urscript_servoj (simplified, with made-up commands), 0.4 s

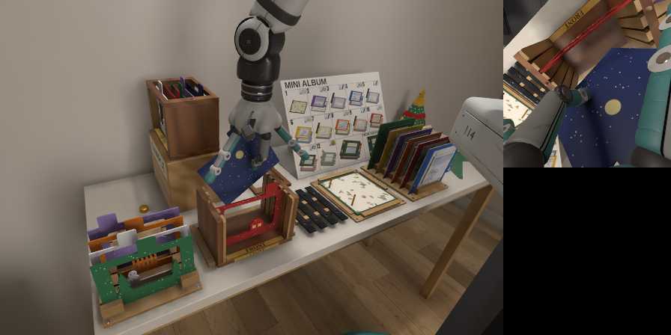R joints 19 33 117 0 30 34, 498 -150 166, 0 0 -100, 62 -79 0, 3, tips 0 -4 144, 113 -37 129, 7 11 147, -6 10 147, -113 -37 129. Torso joints 785. Camera 422 385 486, 12 -85 -52, -98 -17 5
servoj([0.3287, 0.5731, 2.0416, -0.0065, 0.5230, 0.5851])
rq_move(250)
set_thumb([0.000, -0.004, 0.144])
set_index([0.113, -0.037, 0.129])
set_middle([0.007, 0.011, 0.147])
set_ring([-0.006, 0.010, 0.147])
set_little([-0.113, -0.037, 0.129])
set_torso([0.785])

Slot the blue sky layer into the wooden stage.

servoj([0.3031, 0.5682, 2.0724, -0.0998, 0.4632, 0.6785])
rq_move(255)
set_thumb([0.000, 0.000, 0.142])
set_middle([0.004, 0.006, 0.145])
set_ring([-0.002, 0.003, 0.143])
